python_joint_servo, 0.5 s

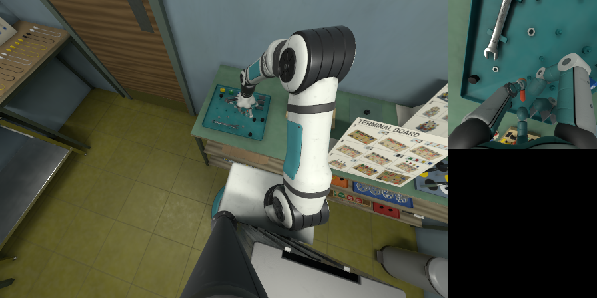R joints -27 39 103 1 38 53, 534 246 71, 0 0 -100, 89 -45 -1, 20, tips 0 0 146, 25 -8 108, 16 22 108, -16 22 108, -26 -8 108. Torso joints 698. Base. Camera -4 204 818, 35 10 -93, 28 -96 0
arm.servo_j([-0.474, 0.674, 1.797, 0.011, 0.670, 0.929])
arm.gripper.move(0.020)
arm.move_thumb(0.000, 0.000, 0.146)
arm.move_index(0.025, -0.008, 0.108)
arm.move_middle(0.016, 0.022, 0.108)
arm.move_ring(-0.016, 0.022, 0.108)
arm.move_little(-0.026, -0.008, 0.108)
torso.move(0.698)
base.move(0.000, 0.000, 0.000)

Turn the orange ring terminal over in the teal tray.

arm.servo_j([-0.514, 0.685, 1.820, 0.006, 0.632, 0.459])
arm.gripper.move(0.021)
arm.move_thumb(0.000, 0.000, 0.147)
arm.move_index(0.026, -0.008, 0.108)
arm.move_little(-0.026, -0.009, 0.109)
